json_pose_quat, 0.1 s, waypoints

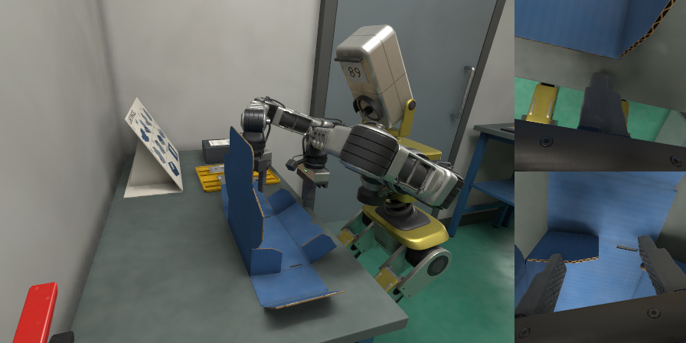R 444 -30 885, 3 1 -100, -91 -41 -3, 73. L 270 -3 838, 7 0 -100, 0 -100 0, 0. Base. Camera 661 690 1269, -29 -87 -39, -95 30 3
{"right": {"position": [0.444, -0.030, 0.885], "rotation": [0.011, -0.841, 0.541, -0.009], "gripper": 0.073}, "left": {"position": [0.270, -0.003, 0.838], "rotation": [0.002, -0.999, -0.001, -0.037], "gripper": 0.000}, "base": [0.000, 0.000, 0.000]}

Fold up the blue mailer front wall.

{"right": {"position": [0.442, -0.029, 0.875], "rotation": [-0.001, -0.843, 0.537, 0.001]}, "left": {"position": [0.278, -0.001, 0.829], "rotation": [0.002, -0.999, -0.003, -0.052]}}
